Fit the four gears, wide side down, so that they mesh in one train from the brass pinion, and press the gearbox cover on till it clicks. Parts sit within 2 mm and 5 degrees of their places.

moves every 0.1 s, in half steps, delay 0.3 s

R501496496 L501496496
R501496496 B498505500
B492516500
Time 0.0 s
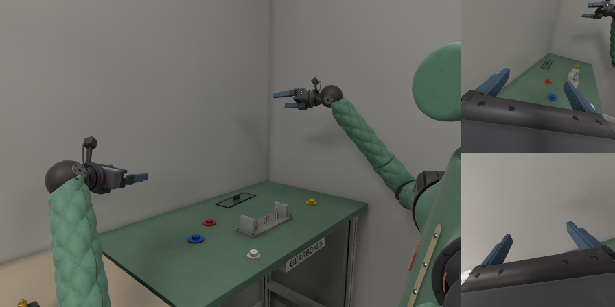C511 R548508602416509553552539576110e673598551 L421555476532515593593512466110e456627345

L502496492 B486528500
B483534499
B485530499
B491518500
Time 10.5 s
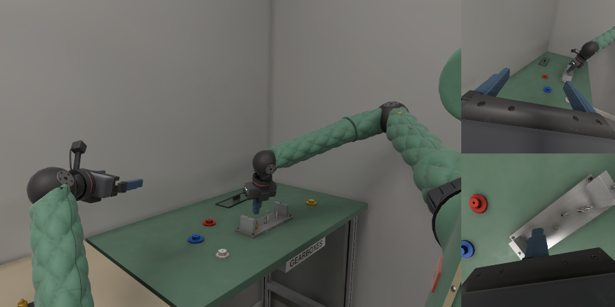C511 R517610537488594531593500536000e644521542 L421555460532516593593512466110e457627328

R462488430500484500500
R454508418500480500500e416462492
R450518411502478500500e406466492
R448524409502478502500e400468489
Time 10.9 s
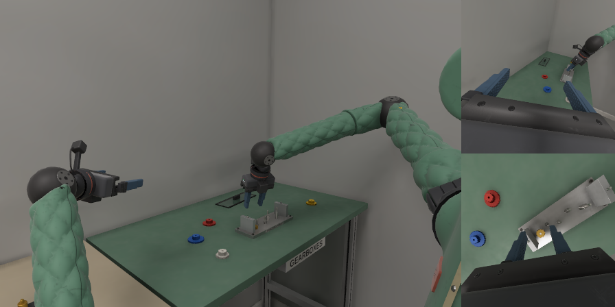C511 R513601531486594531591500541046e640515540 L422555460532516593593512466110e457627328

R449522407500478502500e399472484
R451522407500478502500e398478482 L503496497
R452522412500478500500e398482482
R455518416500480500500e402486481
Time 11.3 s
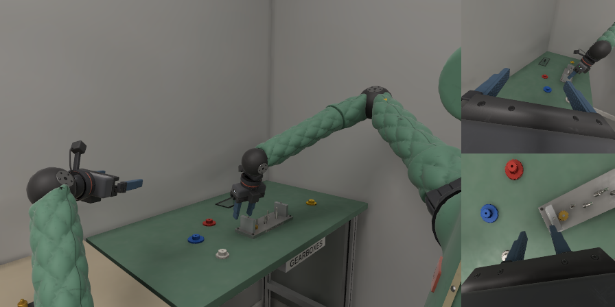C511 R502605513481594529584499555046e623507538 L421555460532516593593512466110e457627328

R459516426500482502500
R469512444500486502500
R481506463498490502500
R492502480
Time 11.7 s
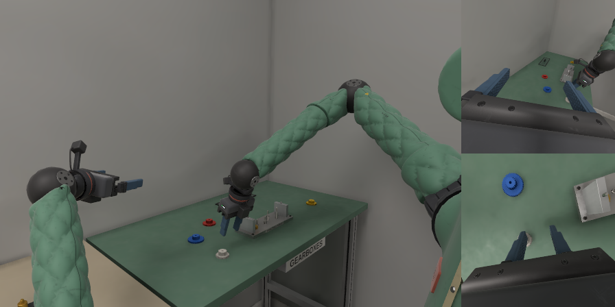C511 R491611494477594526574499568046e603501533 L421555460532516593593512466110e457627328

R499502494
hold
hold
hold
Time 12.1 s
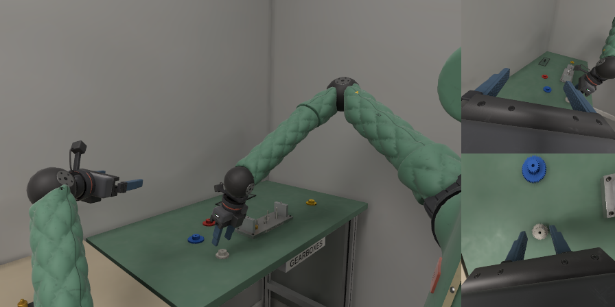C511 R486613485474594523568500573046e595500531 L421555460532516593593512466110e457627328

R503504497502498500490
R503512497502496500500
R503520497502494500500
R505524497502492498500
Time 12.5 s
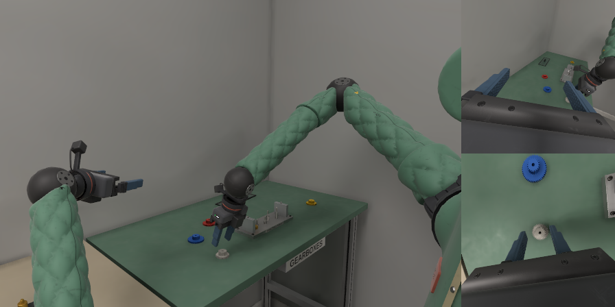C511 R486614485474594523568501573046e594500531 L421555460532516593593512466110e457627328

R503522497
R500518498500498500500e480522506
R500516498
R502512498
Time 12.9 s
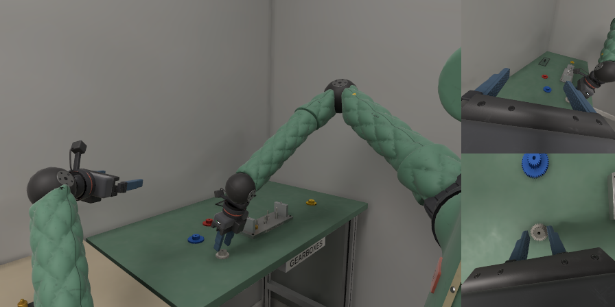C511 R487619485474594523565499576036e592501531 L421555460532516593593512466110e457627328

hold
R501498496
R501498496500500500464
hold
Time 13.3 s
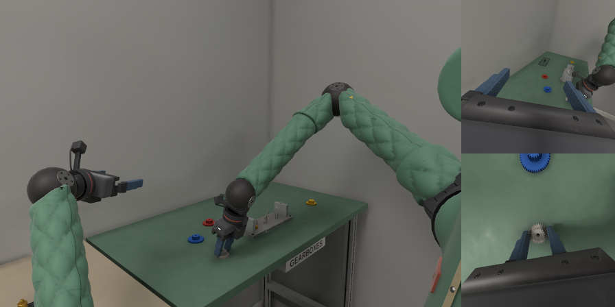C511 R487623485474594523564499577036e591504532 L421555460532516593593512466110e457627328

hold
hold
R502496498
R502486498
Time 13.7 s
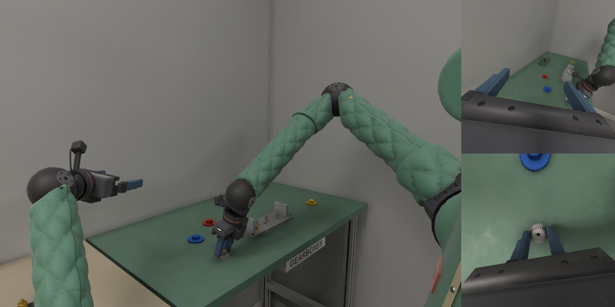C511 R487623485474594523564499577024e591504532 L421555460532516593593512466110e457627328

R502472500
R508452510500504500500
R519440527500508500500
R536446553502516500500e562502516
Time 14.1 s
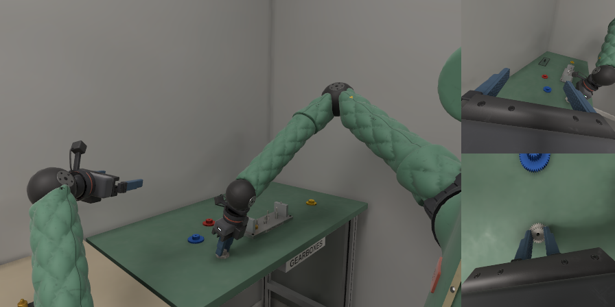C511 R487622485474594523564499577023e591504532 L421555460532516593593512466110e457627328

R547458576502522500500e577516523
R553466587500524500500e576520519
R554466590500526500500e578522517
R555466588502526498500e574526516
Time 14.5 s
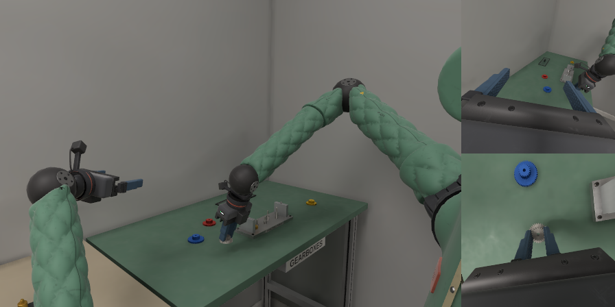C511 R491611492475594525569499572023e603501533 L422555460532515593593512466110e457627328

R555466586502526498500
R553468585502526500500
R553472585500526500500
R547482574500522498500e547534508
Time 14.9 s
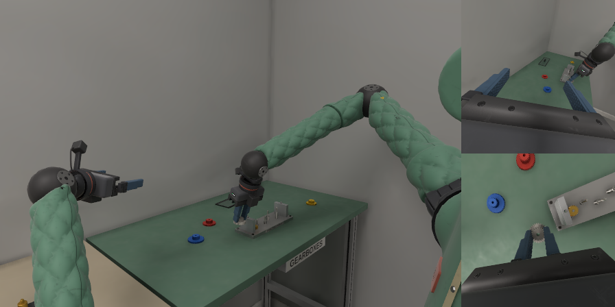C511 R503605512480594529581500558023e625507538 L422555460532516593593512466110e457627328

R538496559502518498500
R528512543502512498500
R517520526502508500500
R512528513
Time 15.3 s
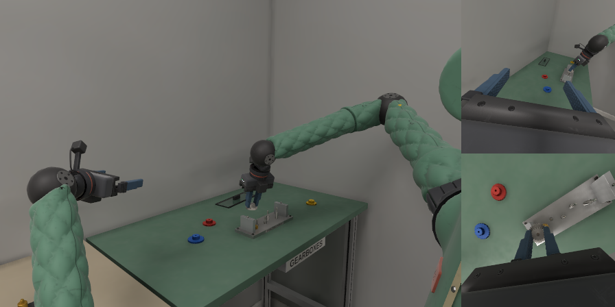C511 R514600530485594531591500542023e642515540 L422555460532516593593512466110e457627328

R507534506500502500500
R504532501
R502526498
R503518497
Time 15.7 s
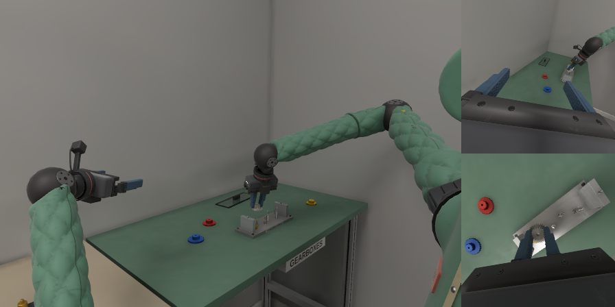C511 R518605537487593533593500536023e646520541 L421555460532516593593512466110e457627328

R503506497
hold
R500496498
hold
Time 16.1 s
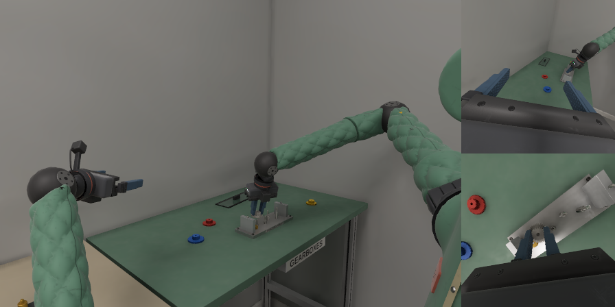C511 R518611538488594533593500536023e644521542 L421555460532516593593512466110e457627328

hold
R503502497
R503508497500498498500
R503510497
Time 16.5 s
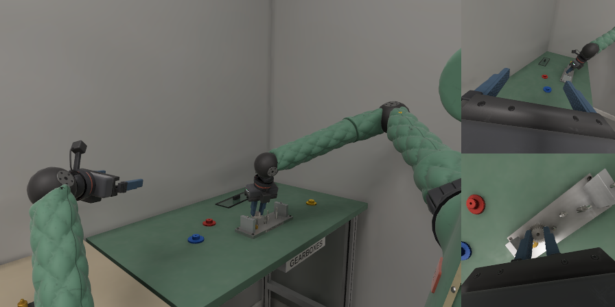C511 R518612538487594533593500536023e644521542 L421555460532516593593512466110e457627328

R503510497
R503514497
R500518498e478506506
R500516498
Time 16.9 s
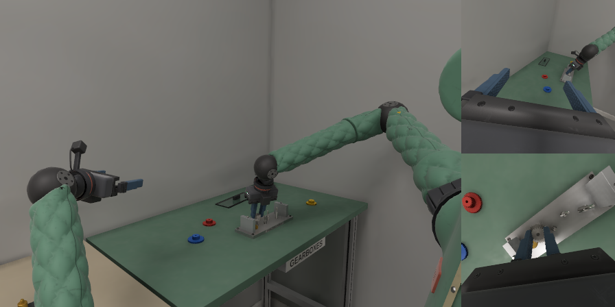C511 R518614537488594533593499536023e643521542 L421555460532516593593512466110e457627328

R502514498
R502508498
hold
hold
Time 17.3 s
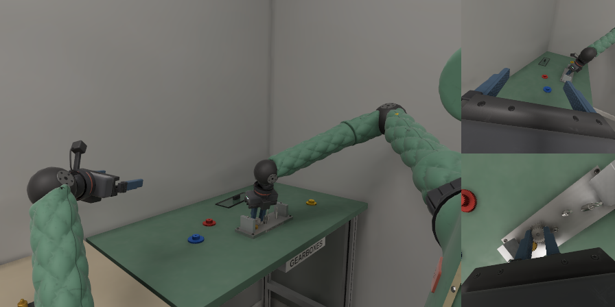C511 R518618537488594533593499536023e642523542 L421555460532516593593512466110e457627328

hold
R501500496500500500510
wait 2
R502500498
hold
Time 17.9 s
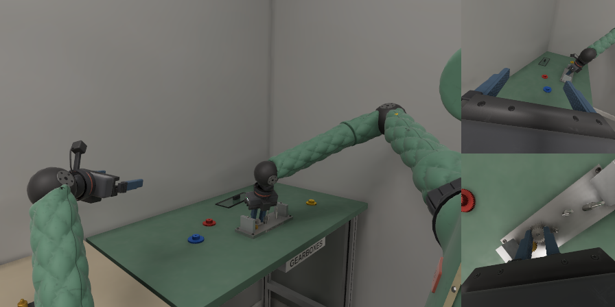C511 R518619537488593533593499536023e642523542 L422555460532516593593512466110e457627328

hold
R502492498
R502482498
R502458498500500500513
R506434501
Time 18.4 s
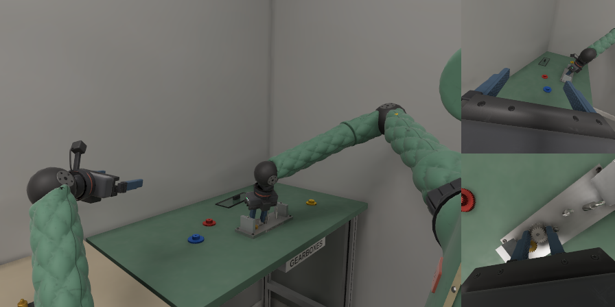C511 R518619537488594533593499537033e642523543 L421555460532516593593512466110e457627328

R516420512
R533420528e546520498
R550442544
R566470562502500500500
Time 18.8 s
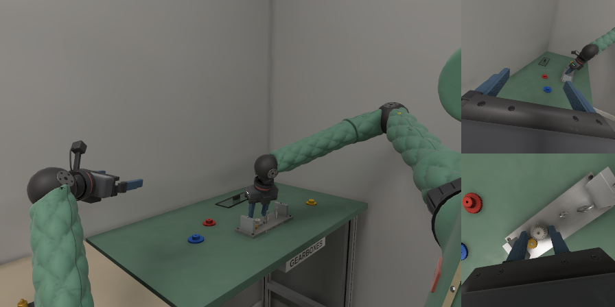C511 R519611538488594533593499537046e645522542 L421555460532516593593512466110e457627328

R569490568
R565506561
R558512554
R558514554e537640490
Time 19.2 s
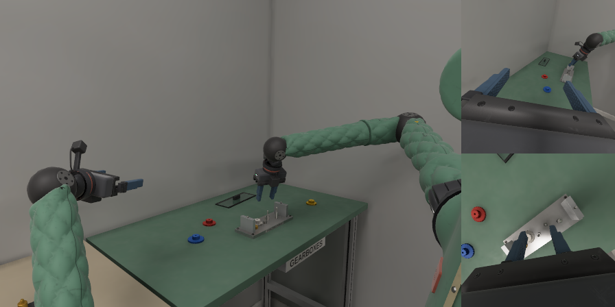C511 R529599547487593533593500537046e662535541 L422555460532516593593512466110e457627328

R559514556e531622482
R567516560e534606475
R572514565e533594470
R577518570e530586468
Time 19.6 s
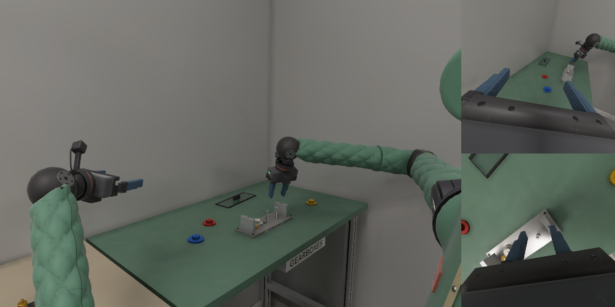C511 R541601560487593533593500537046e674570540 L421555460532516593593512466110e457627328

R578518574504500501500e528570467
R578518574e525556469
R578518574
R578516574
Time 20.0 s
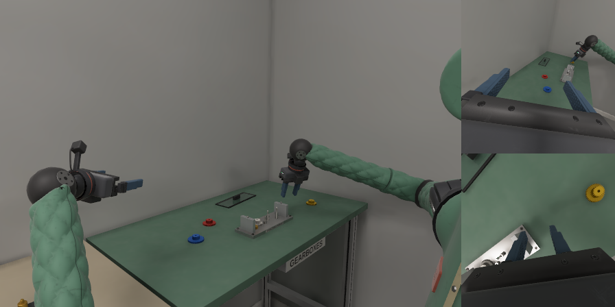C511 R557606575487594533593500537046e681595532 L421555460532516593593512466110e457627328

R573516569
R563514559
R546508543
R529502527
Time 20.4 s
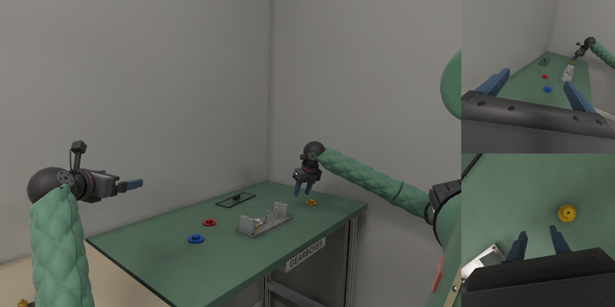C511 R573610591486593534593501537046e687609524 L422555460532516593593512466110e457627328

R514500509
R506500501
hold
hold
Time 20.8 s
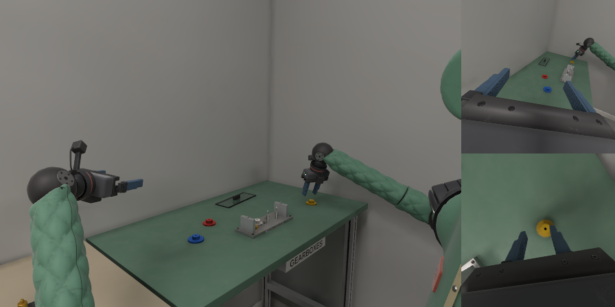C511 R584613601486593534593500537046e690612521 L422555460532516593593512466110e457627328

hold
R506498501502502500490
R511504505502504500500
R511516505500504500500
R507526504500504500500
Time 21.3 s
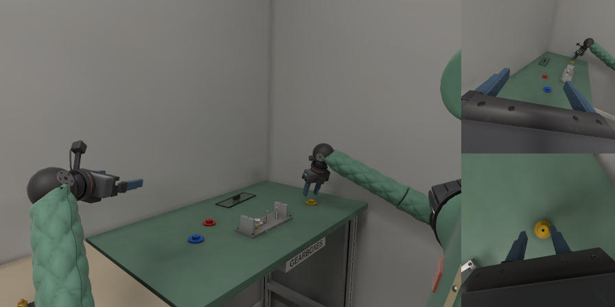C511 R584614602486593534593500537046e690613521 L421555460532516593593512466110e457627328

R504526501
R502520498
R503516497
R501512496
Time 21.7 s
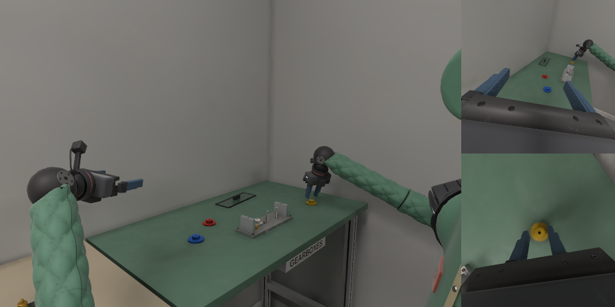C511 R586618603487593535594500534036e691615519 L422555460532516593593512466110e457627328

hold
hold
R500496498500500500464
hold
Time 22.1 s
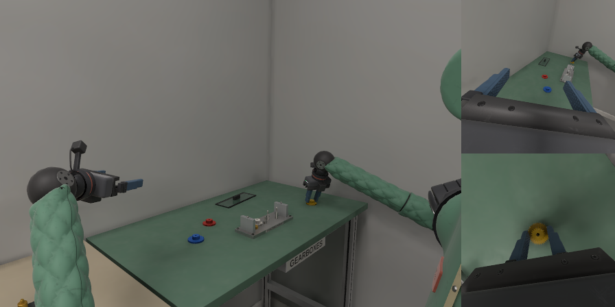C511 R586622603487593535594500534036e691616518 L422555460532516593593512466110e457627328

hold
hold
R503494497
R503484497
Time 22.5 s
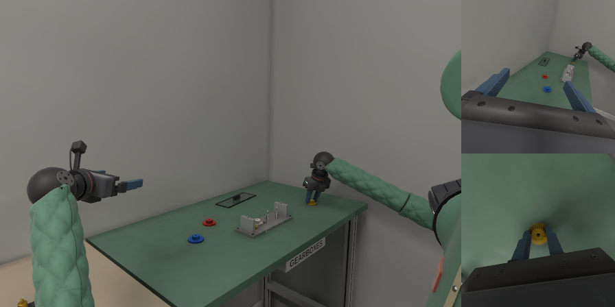C511 R586623603488593535594500534023e691616518 L421555460532516593593512466110e457627328

R499472496
R492452490500498500500
R482438478500492500500
R464440457500484500500
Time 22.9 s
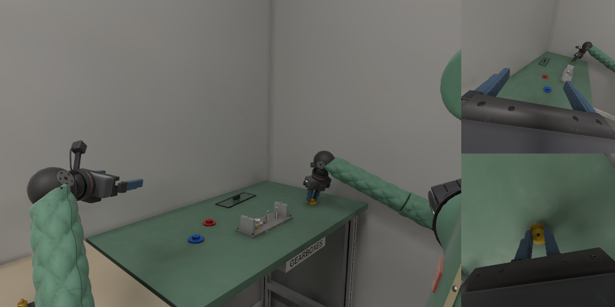C511 R587621603487593535594500534023e691616518 L422555460532516593593512466110e457627328

R445454441500478500500
R434468428500474500500
R431478424500472500500
R427480421500470502500
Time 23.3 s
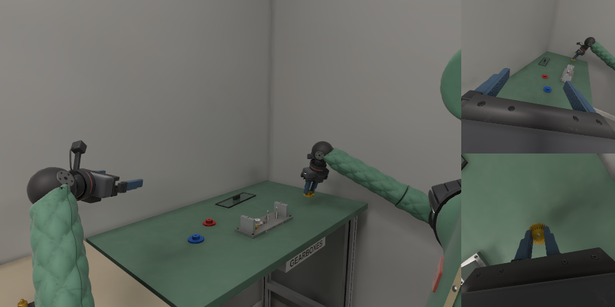C511 R580610597485593534591500542023e689612521 L421555460532516593593512466110e457627328

R425482420500470502500
R425482420500470500500
R426480418498470500500
R430480419498470502500
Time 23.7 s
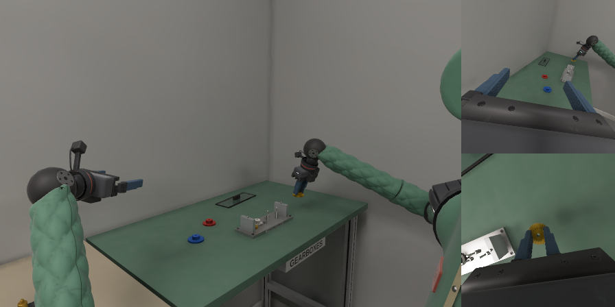C511 R564606581478593530580499560023e686606526 L421555460532516593593512466110e457627328

R426480418500470502500e474416535
R428480419500470502500e470396536
R428482419498470500500
R434486426498472502500
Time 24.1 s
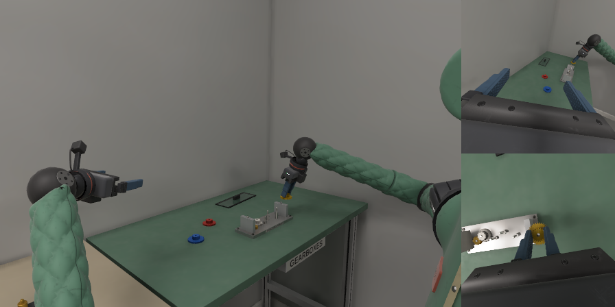C511 R548602564472593525564499577023e681596532 L421555460532516593593512466110e457627328

R443492434500474502500
R456504447500480502500
R469516463500486502500
R482526478498492502500
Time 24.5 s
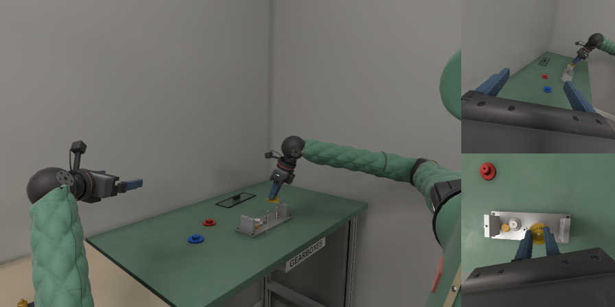C511 R532600547468593518547499588023e675573539 L421555460532516593593512466110e457627328

R492530488
R497530493500498500500
R501526496
R503516497
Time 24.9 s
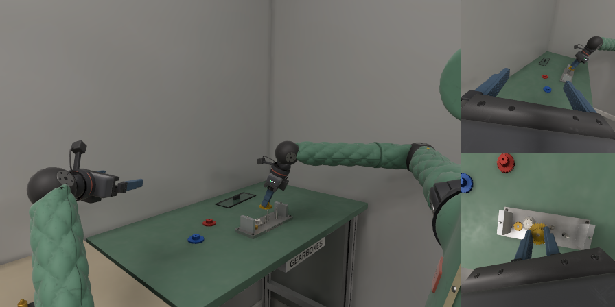C511 R526605541466593514539500592023e671559541 L421555460532516593593512466110e457627328

R502504498
R502498498
hold
hold
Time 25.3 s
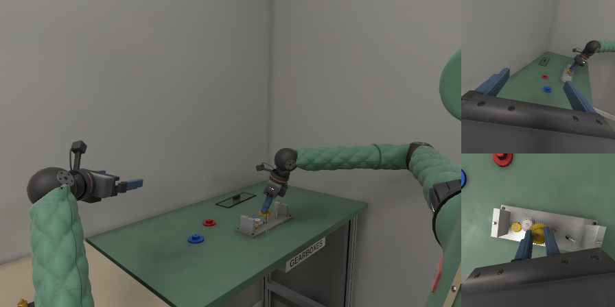C511 R526610540466593514538500593023e671558541 L421555460532516593593512466110e457627328

R504502499
R504506499500500502500
R505508497
R503508497
R502514498
R502518498
